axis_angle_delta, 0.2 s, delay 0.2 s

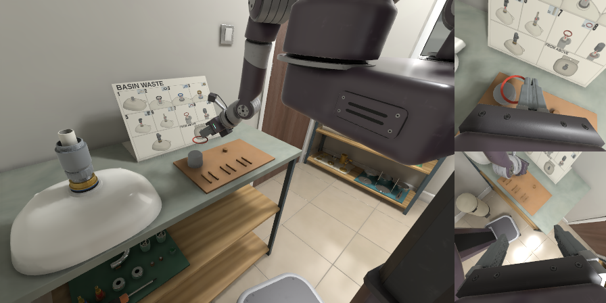R 318 -140 418, 26 35 -90, 94 -31 15, 94. L 501 224 119, 65 41 -64, 55 -84 1, 2. Camera -181 443 458, 78 -37 -50, -39 -92 6

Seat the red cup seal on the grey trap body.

right position: 0.0 0.0 0.0; rotation: -0.71 -0.64 -0.30 0.1
left position: -3.1 7.7 5.7; rotation: 0.02 0.01 1.00 17.0; gripper: 0.0
